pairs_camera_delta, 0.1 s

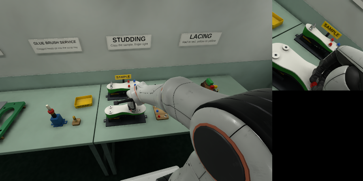R -24 119 800, -1 74 67, -18 -66 73, 0, tips 19 55 175, 35 80 178, 9 70 175, -14 61 80, -31 60 72. Base. Camera 761, 0 -75 -67

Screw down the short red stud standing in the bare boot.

position x=+0 y=+2 z=+1 rotation rx=+0.0 ry=+5.2 rz=+3.9 thumb thumb_x=+11 thumb_y=+23 thumb_z=-9 index index_x=-4 index_y=-17 index_z=-7 middle middle_x=+0 middle_y=-5 middle_z=-3 ring ring_x=+0 ring_y=+0 ring_z=+0 little little_x=+1 little_y=+0 little_z=+0 | base forward=+0 left=+0 turn_left=+0.0
